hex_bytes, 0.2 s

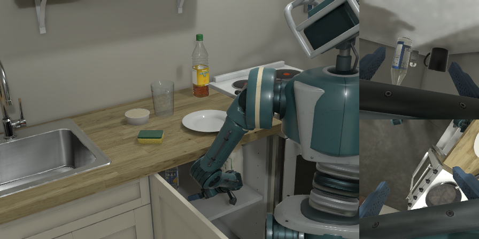R 474 274 1432, 0 100 0, -97 0 26, 110. L 41 1015 1568, -62 56 55, -66 0 -75, 110. Camera 1108, -2 40 92, 100 5 0

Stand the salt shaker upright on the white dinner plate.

8008008008008008000007BB8898CA7927D07B6000
